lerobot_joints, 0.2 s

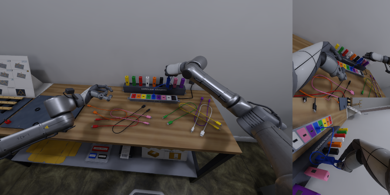R joints 56 39 -40 93 59 -50 -52, 814 -106 162, 74 1 -67, 1 100 2, 0, tips 17 40 134, 17 61 136, 7 48 67, -11 47 60. L joints 9 72 -28 132 21 -20 123, 563 225 180, 24 -91 -34, -97 -26 0, 15, tips 16 -29 122, 18 -73 124, 7 -47 80, -11 -43 71. Torso joints 649. Base. Head 4 42. Camera 136 8 554, 74 5 -67, 7 -100 0
{"right_j1.pos": 55.9, "right_j2.pos": 38.8, "right_j3.pos": -40.2, "right_j4.pos": 93.1, "right_j5.pos": 59.4, "right_j6.pos": -50.4, "right_j7.pos": -52.4, "right_grip.pos": 0, "right_thumb_x.pos": 16.8, "right_thumb_y.pos": 40.1, "right_thumb_z.pos": 134.2, "right_index_x.pos": 17.2, "right_index_y.pos": 60.6, "right_index_z.pos": 136.2, "right_middle_x.pos": 7.1, "right_middle_y.pos": 48.3, "right_middle_z.pos": 67.2, "right_ring_x.pos": -10.7, "right_ring_y.pos": 46.9, "right_ring_z.pos": 60.2, "left_j1.pos": 9.2, "left_j2.pos": 71.6, "left_j3.pos": -27.8, "left_j4.pos": 132.1, "left_j5.pos": 20.8, "left_j6.pos": -20.4, "left_j7.pos": 123.3, "left_grip.pos": 14, "left_thumb_x.pos": 16.1, "left_thumb_y.pos": -28.8, "left_thumb_z.pos": 121.9, "left_index_x.pos": 17.8, "left_index_y.pos": -72.6, "left_index_z.pos": 123.5, "left_middle_x.pos": 6.9, "left_middle_y.pos": -46.6, "left_middle_z.pos": 79.5, "left_ring_x.pos": -11.2, "left_ring_y.pos": -43.4, "left_ring_z.pos": 71.4, "t1.pos": 649.3, "forward.pos": 0.0, "left.pos": 0.0, "turn_left.pos": 0.0, "pan.pos": 4.2, "tilt.pos": 42.2}

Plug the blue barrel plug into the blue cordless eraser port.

{"right_j1.pos": 55.8, "right_j2.pos": 38.7, "right_j3.pos": -40.4, "right_j4.pos": 92.6, "right_j5.pos": 59.7, "right_j6.pos": -50.4, "right_j7.pos": -52.6, "right_grip.pos": 0, "right_thumb_x.pos": 20.3, "right_thumb_y.pos": 70.6, "right_thumb_z.pos": 120.2, "right_index_x.pos": 23.7, "right_index_y.pos": 28.2, "right_index_z.pos": 120.1, "right_middle_x.pos": 7.0, "right_middle_y.pos": 48.2, "right_middle_z.pos": 67.6, "right_ring_x.pos": -10.7, "right_ring_y.pos": 46.3, "right_ring_z.pos": 60.3, "left_j1.pos": 9.5, "left_j2.pos": 72.1, "left_j3.pos": -28.2, "left_j4.pos": 131.9, "left_j5.pos": 21.1, "left_j6.pos": -20.2, "left_j7.pos": 123.1, "left_grip.pos": 13, "left_thumb_x.pos": 16.0, "left_thumb_y.pos": -30.3, "left_thumb_z.pos": 121.8, "left_index_x.pos": 17.8, "left_index_y.pos": -71.0, "left_index_z.pos": 123.5, "left_middle_x.pos": 6.9, "left_middle_y.pos": -46.9, "left_middle_z.pos": 79.1, "left_ring_x.pos": -11.2, "left_ring_y.pos": -43.4, "left_ring_z.pos": 71.5, "t1.pos": 649.0, "forward.pos": 0.0, "left.pos": 0.1, "turn_left.pos": 0.0, "pan.pos": 4.2, "tilt.pos": 42.2}
